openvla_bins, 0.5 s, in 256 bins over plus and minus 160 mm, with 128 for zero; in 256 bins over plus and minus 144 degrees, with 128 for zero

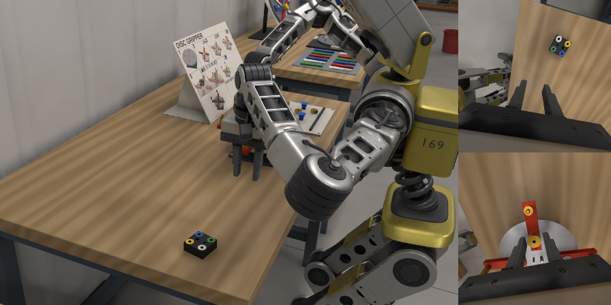R 68 -53 1372, -4 89 45, -95 -17 25, 34. L 38 42 1020, -5 89 45, -93 -21 31, 33. Base. Camera 662, 5 -89 -45

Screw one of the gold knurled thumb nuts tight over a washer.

128 128 127 130 95 112 79 128 128 128 128 128 128 76 128 128 128
